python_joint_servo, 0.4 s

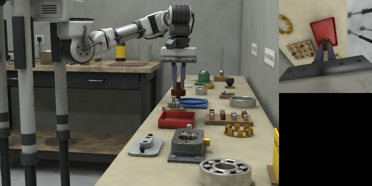R joints -47 103 79 122 73 92 14, 622 -109 990, 0 0 -100, -100 0 0, 13. Torso joints 619. Base. Camera 738 -1409 1167, -18 97 -16, 98 18 0
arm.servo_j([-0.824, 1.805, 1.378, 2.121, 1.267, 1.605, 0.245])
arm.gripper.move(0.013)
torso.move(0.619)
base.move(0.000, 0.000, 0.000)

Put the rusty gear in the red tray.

arm.servo_j([-0.827, 1.789, 1.408, 2.135, 1.296, 1.587, 0.244])
arm.gripper.move(0.000)
